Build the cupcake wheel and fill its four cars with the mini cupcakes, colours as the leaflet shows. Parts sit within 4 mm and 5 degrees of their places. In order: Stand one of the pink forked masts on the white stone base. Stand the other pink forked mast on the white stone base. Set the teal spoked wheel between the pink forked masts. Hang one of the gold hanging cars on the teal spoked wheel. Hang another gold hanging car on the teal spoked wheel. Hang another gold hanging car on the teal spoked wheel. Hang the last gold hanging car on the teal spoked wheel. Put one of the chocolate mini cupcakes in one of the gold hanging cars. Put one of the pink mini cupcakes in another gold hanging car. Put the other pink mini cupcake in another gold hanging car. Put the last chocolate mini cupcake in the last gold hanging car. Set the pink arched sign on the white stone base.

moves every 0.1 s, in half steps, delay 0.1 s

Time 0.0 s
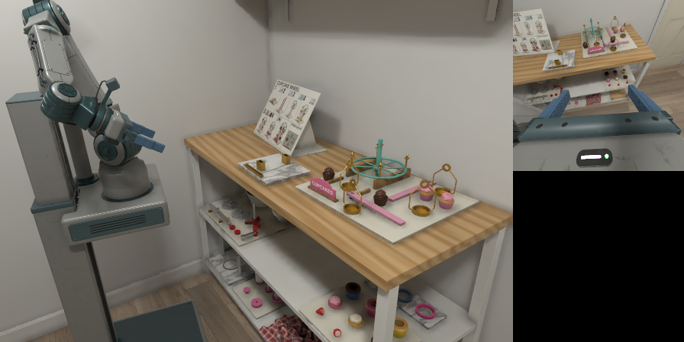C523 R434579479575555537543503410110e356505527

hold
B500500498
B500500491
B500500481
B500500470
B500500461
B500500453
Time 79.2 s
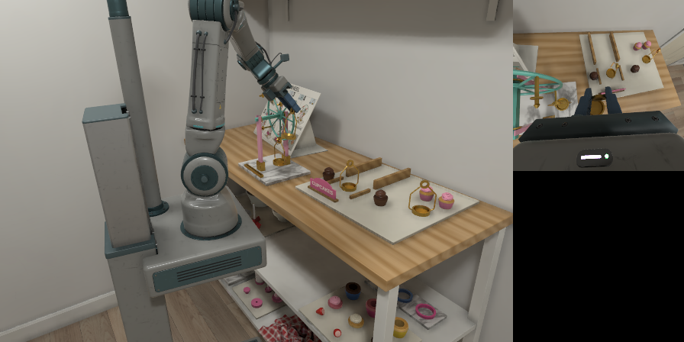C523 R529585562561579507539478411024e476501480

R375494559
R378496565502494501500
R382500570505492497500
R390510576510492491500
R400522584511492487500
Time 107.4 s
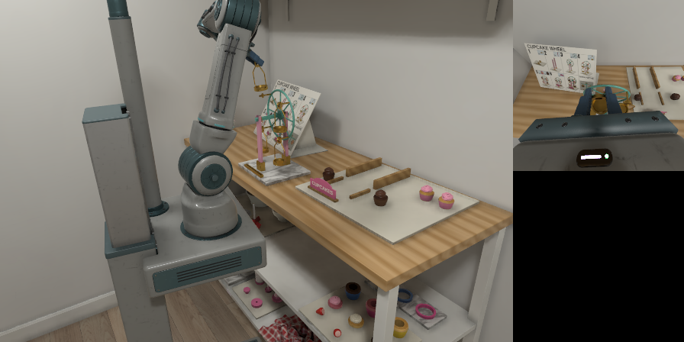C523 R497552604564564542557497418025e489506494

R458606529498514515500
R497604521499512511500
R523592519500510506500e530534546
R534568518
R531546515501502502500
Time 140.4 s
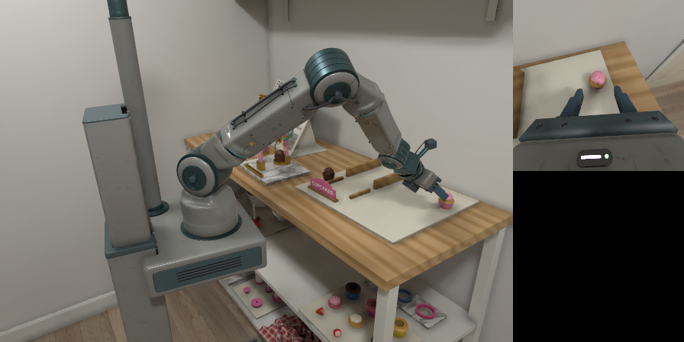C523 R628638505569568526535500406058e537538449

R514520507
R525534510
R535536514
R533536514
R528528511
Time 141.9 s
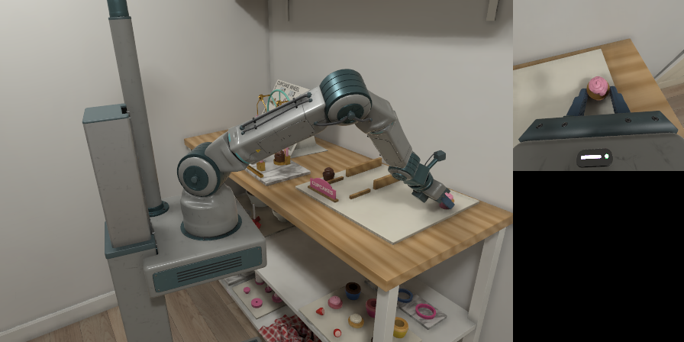C523 R638648509569567526535501406042e545550452

hold
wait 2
R500488500
R501472502
R502454506499500498500
R503442512499500496500
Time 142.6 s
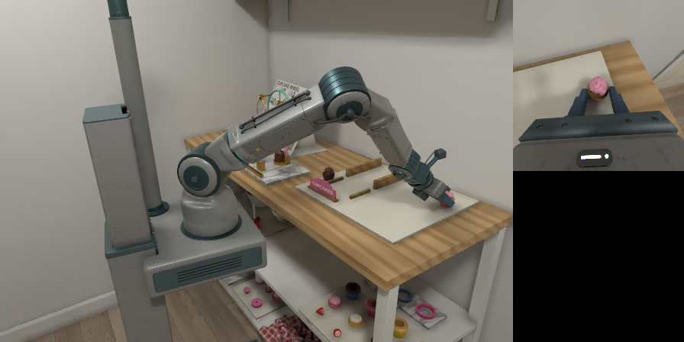C523 R638646509569567526535501406040e544548453

R509434518499500496500
R511430526498500494500
R511438528
R510452522499500496500
R507472511
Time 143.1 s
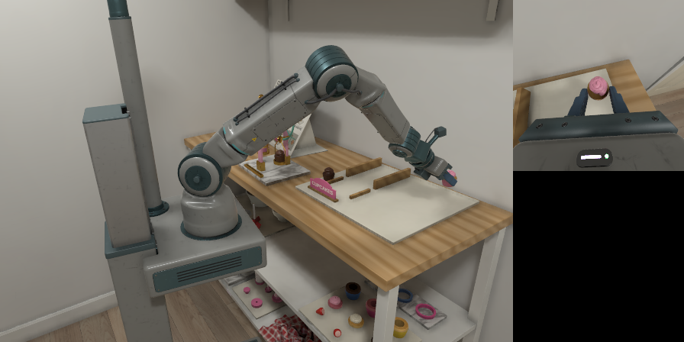C523 R639632513571565526535499406040e539537462

R501490504
hold
hold
R502492508
R502482516
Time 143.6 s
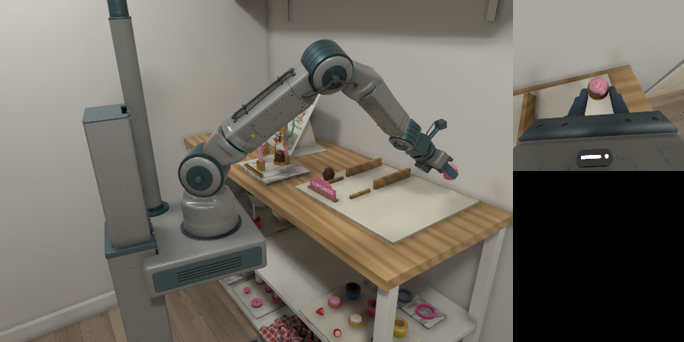C523 R640627515572564526535498406040e537535465

R503466534501500498500
R504454548500500494500
R503440567501500487500
R499436583499502482500
R493432591500502477500
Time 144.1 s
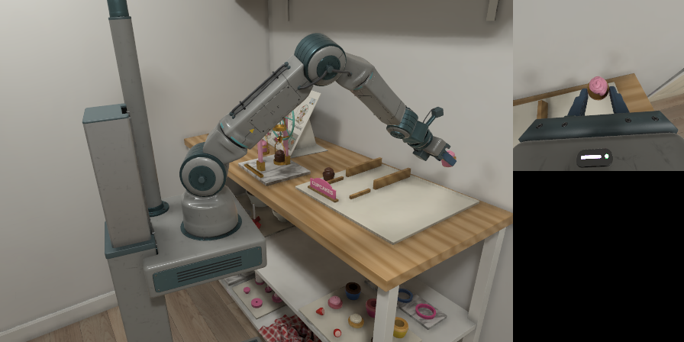C523 R641618525575561526535497406040e534531474

R485434595499502471500
R473436594498502468500
R462440593500502467500e495498528
R448442588500502467500e490494532
R438448580498502469500e483490538
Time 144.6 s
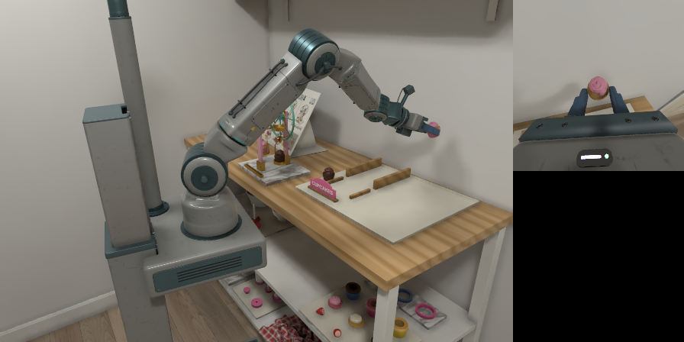C523 R637601548588542524532487406040e532530482

R423452570495500472500e473482540
R412456560496500478500e464476536
R404462546496500485500e458470528
R398468537496502491500e452466521
R394472528494500500500
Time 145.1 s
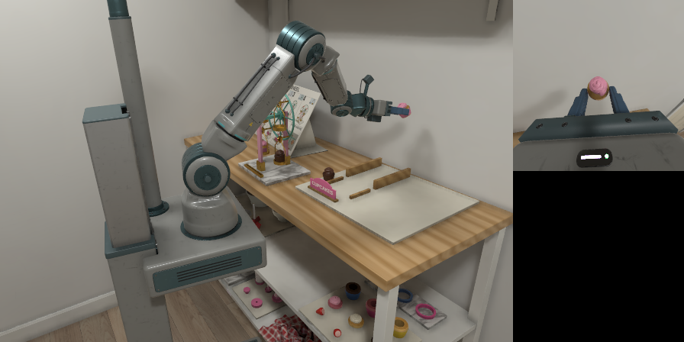C523 R617590565595523522527478406040e525525490

R390474522495500505500
R389476517495500514500
R388480515495498520500
R388482515494498526500
R388482513495498530500
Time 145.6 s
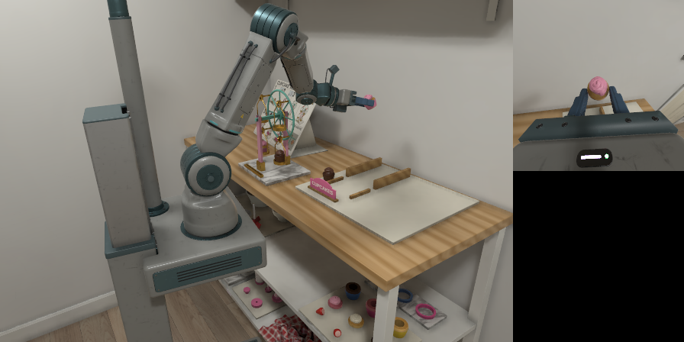C523 R589583571593529522529476408040e508514492

R386482513498498533500e429464475
R384482514498496533500
R383484512500496533500
R384482514500496531500
R384480514501496529500
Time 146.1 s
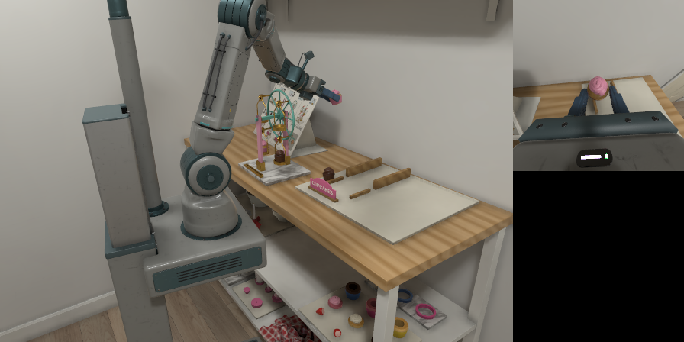C523 R563579574583551523536482409040e490505486

R384480514503494526500
R384480514504494522500
R386478513505496517500
R386480513505496513500
R386484513504496509500
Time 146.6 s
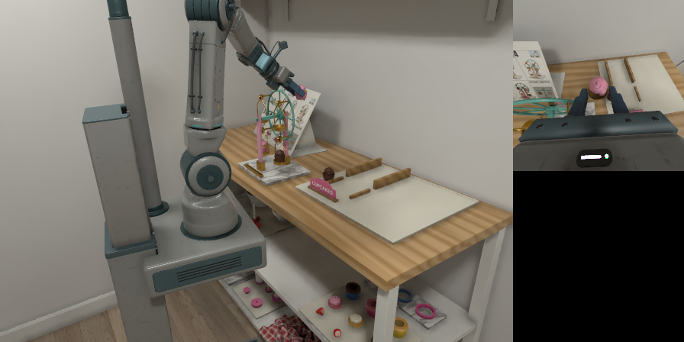C523 R531573577569567528543493410040e472501482

R388498513505496505500
R394516513505498503500
R417546507504498501500
R442570501504498501500
R474588494
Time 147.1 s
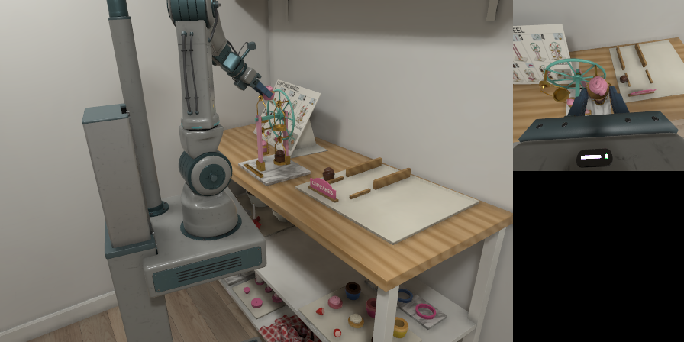C523 R504575580565568533546499411040e465500480

R494592491502498499500e564512541
R509580496e565514543
R517558502500498500500
R516534506
R509518504
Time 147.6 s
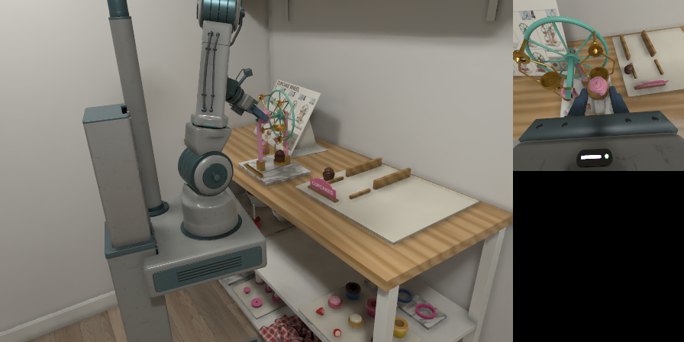C523 R502594579565568535547500412040e479503490

R504506501
hold
hold
R512502505
R523502509
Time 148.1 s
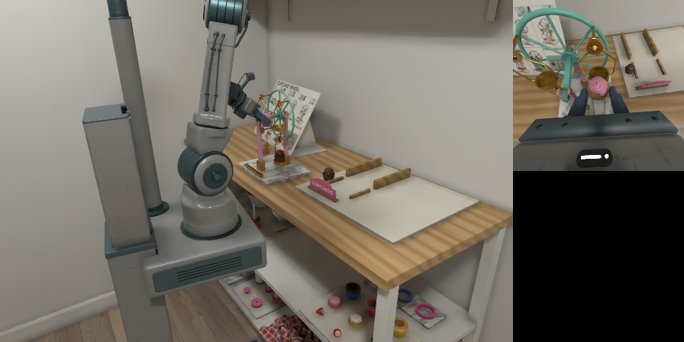C523 R504598580565568535547500412040e482504492

R535504514
R538502517
R540502520
R538502519
R526512512
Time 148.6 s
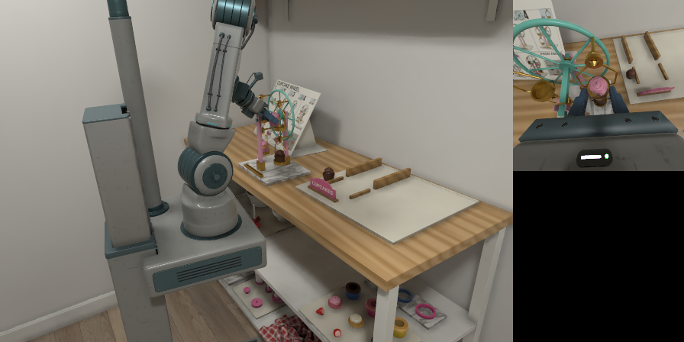C523 R510598583565568535547500412040e487506494

R512520505
R503520503
R502512499
hold
hold
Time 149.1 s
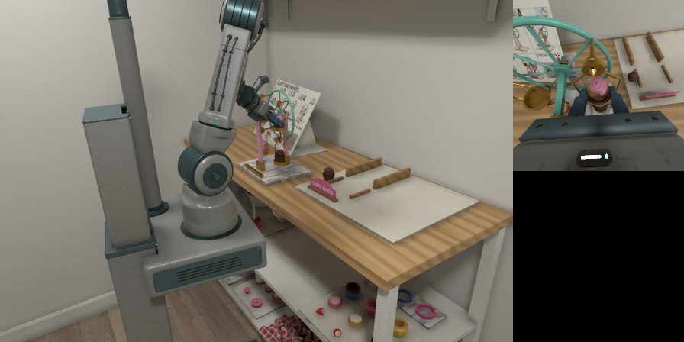C523 R515602586565568535547500412040e491508497

R498500501
hold
hold
R500500500500500500504
hold
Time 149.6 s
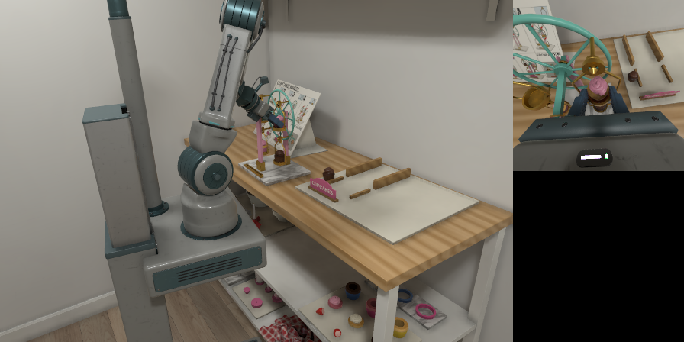C523 R515602585565568535547500412040e491508497

hold
hold
hold
hold
R498498499
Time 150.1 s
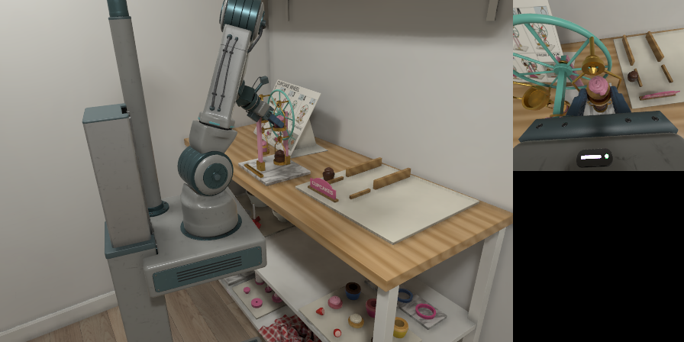C523 R515602585565568535547500412044e491508497

R493498496
R487496491
R483494490
R479492489
R476490486
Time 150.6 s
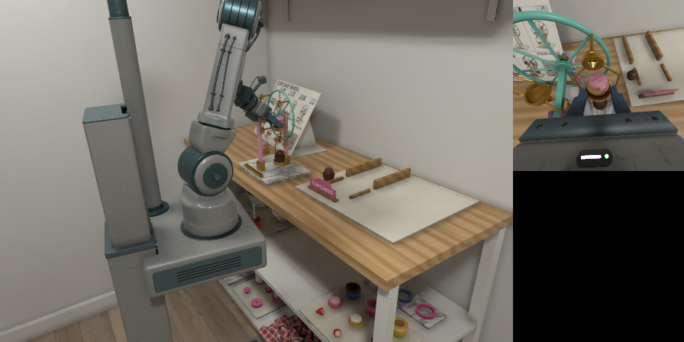C523 R513602584565568535547500412044e489507496

R469488475
R464490464499502502500
R477510450497504505500
R497536441496506507514e486492479
R529560437496510509500
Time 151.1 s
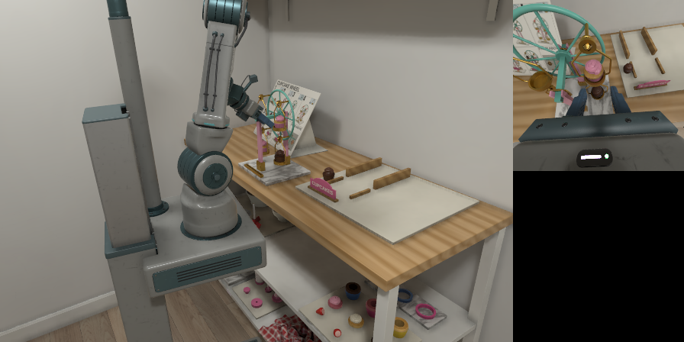C523 R505600577564569534546500411044e481503491

R555572440495510512500
R581574454495512514500
R600570470493512514500
R612562487493512514500
R615556497495510514500
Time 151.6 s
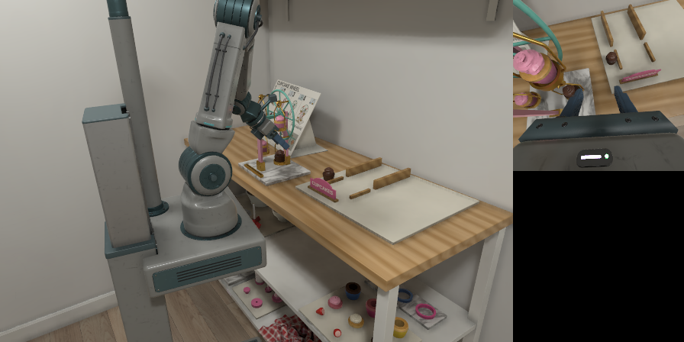C523 R520617564560576525538500407058e491506491

R608552501495510512500e591544509
R596552502495510512500
R575548503496508507500
R553540505499504504500
R528528505
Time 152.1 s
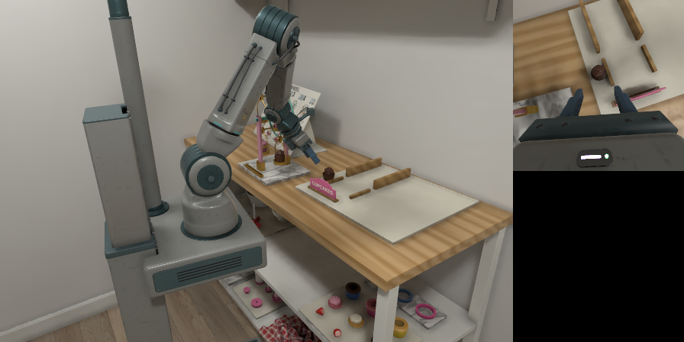C523 R546631564553583516530500404058e513517494

R515516502
R505508503
hold
R500500500
hold
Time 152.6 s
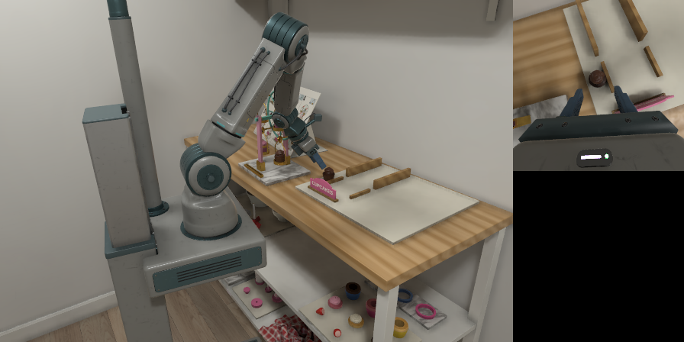C523 R550635565552584516529500404058e517521496

hold
R505510503
R512522505
R521538509
R526544512
R525544510
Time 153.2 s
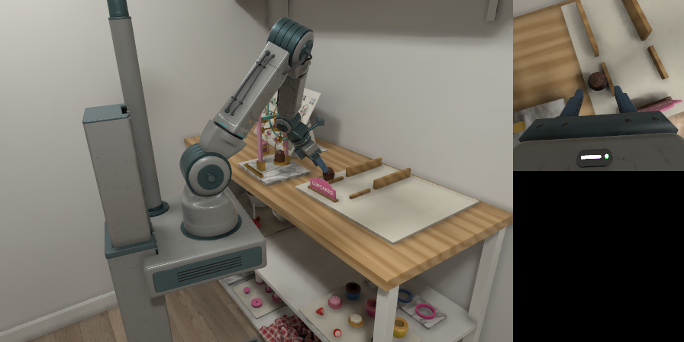C523 R553640566552584516529500404058e520524498

R522536507499500498500
R516524504
R509512502
R504504501
hold
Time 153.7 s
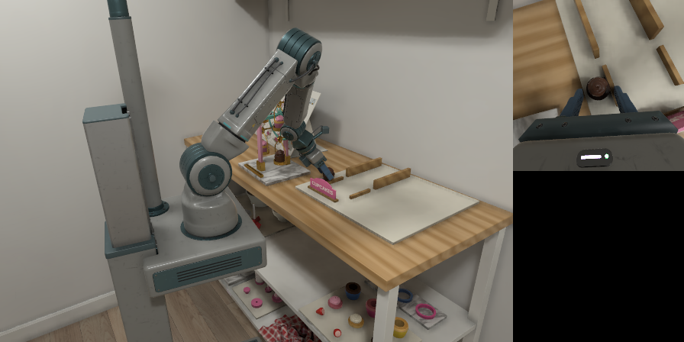C523 R557647567553583516529499404058e526530502

hold
R500500500500500500482
hold
hold
hold
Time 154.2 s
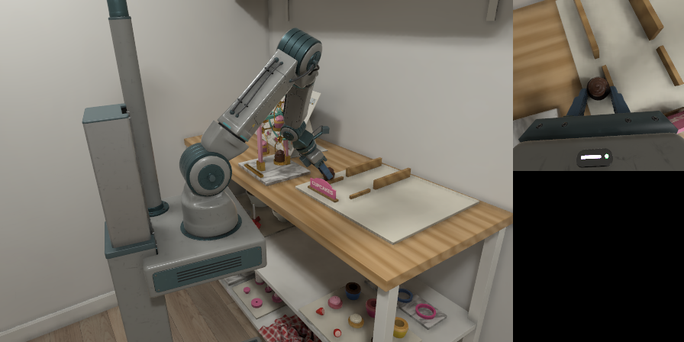C523 R557647567553583516529499404042e526530502

hold
hold
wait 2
R500484500e497492490
R500466500e489480482
R499442504500498500500
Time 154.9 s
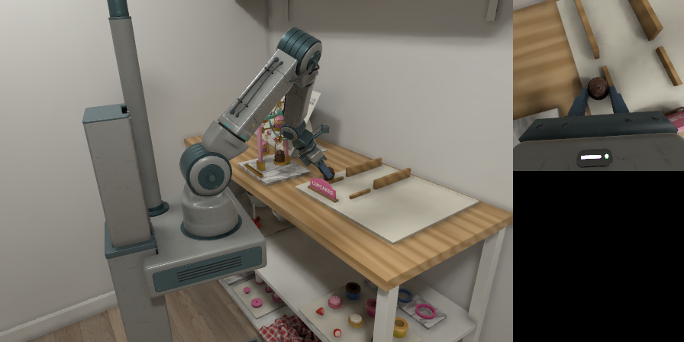C523 R557645568553583516529499404040e526530501

R500428508
R501426512
R501438510
R502464506501498502500
hold
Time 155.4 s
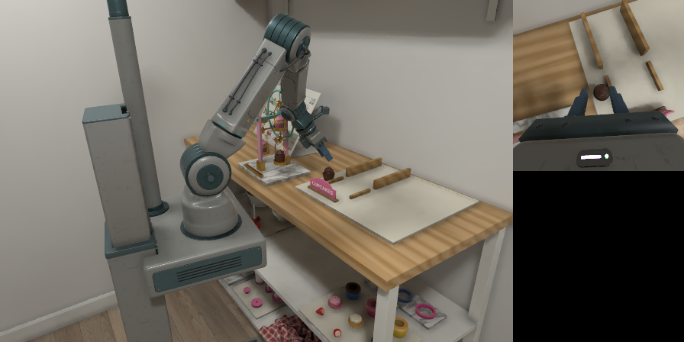C523 R557629570553583516530499405040e518521496

R500500500
hold
hold
hold
R492504492500488506518
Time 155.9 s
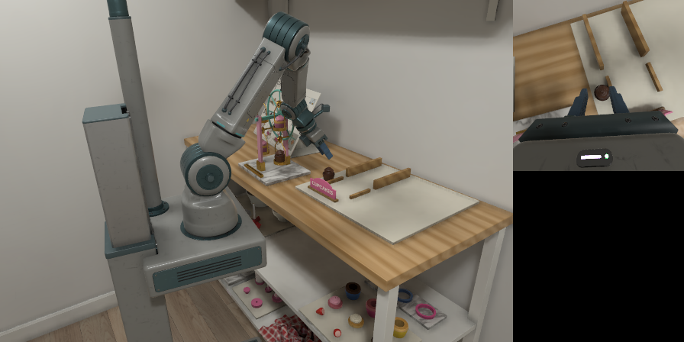C523 R557629570552584517531500405040e517520495

R481510484499472513500
R477512475501460512500
R476514473503458503500e501488454
R477514475502468493500
R481516476501480489500
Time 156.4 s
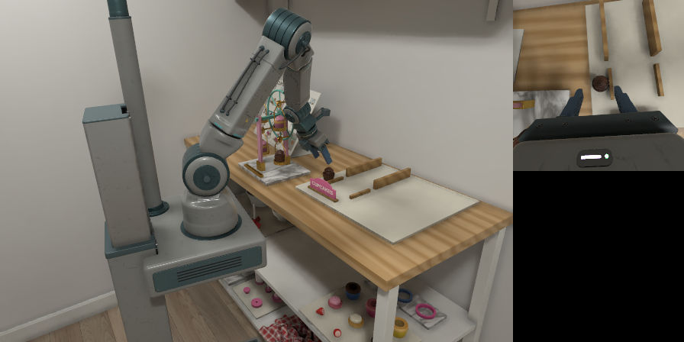C523 R552631565541586530555503417058e517518487

R490516486500490492500
R498516494
R502512499
hold
hold
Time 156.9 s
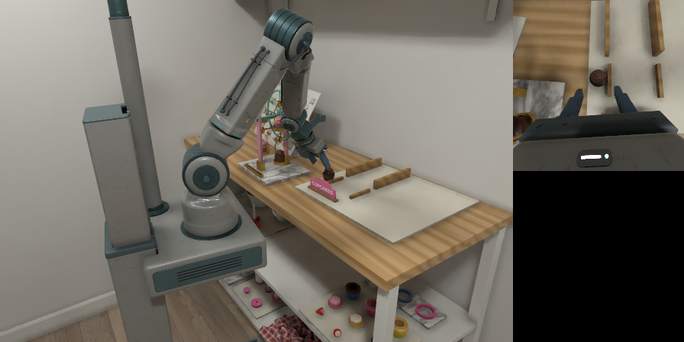C523 R551635563543584533560500420058e518518486

hold
R505510505
R513522509
R520538513
R525544516
R523544517
